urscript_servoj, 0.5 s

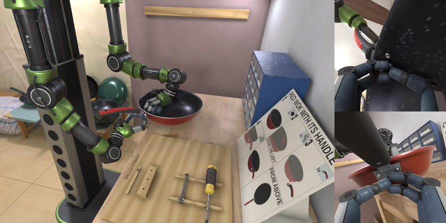R joints -17 -9 50 115 -101 -52, 315 34 928, 57 75 34, 82 -52 -24, 0, tips 0 -7 130, 12 8 131, -12 1 128. L joints -8 -5 97 -159 109 78, 326 34 936, -46 -77 -43, 4 47 -88, 0, tips 0 7 127, 12 -10 130, -12 -5 128. Torso joints 753. Base. Camera 699 -742 1439, -29 82 -49, 94 34 2
servoj([-0.3029, -0.1605, 0.8696, 2.0048, -1.7685, -0.9005]) # right
rq_move(255) # right
set_thumb([0.000, -0.007, 0.130]) # right
set_index([0.012, 0.008, 0.131]) # right
set_middle([-0.012, 0.001, 0.128]) # right
servoj([-0.1358, -0.0874, 1.6990, -2.7793, 1.8981, 1.3635]) # left
rq_move(255) # left
set_thumb([0.000, 0.007, 0.127]) # left
set_index([0.012, -0.010, 0.130]) # left
set_middle([-0.012, -0.005, 0.128]) # left
set_torso([0.753])
set_base([0.000, 0.000, 0.0000])

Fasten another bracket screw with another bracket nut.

servoj([-0.3029, -0.1595, 0.8692, 2.0054, -1.7682, -0.8998]) # right
set_thumb([0.000, 0.000, 0.125]) # right
set_index([0.012, -0.001, 0.125]) # right
set_middle([-0.012, 0.000, 0.127]) # right
servoj([-0.0452, -0.1746, 1.7401, -2.5251, 1.5639, 0.7853]) # left
set_thumb([0.000, 0.002, 0.125]) # left
set_index([0.012, -0.003, 0.127]) # left
set_middle([-0.012, -0.003, 0.128]) # left
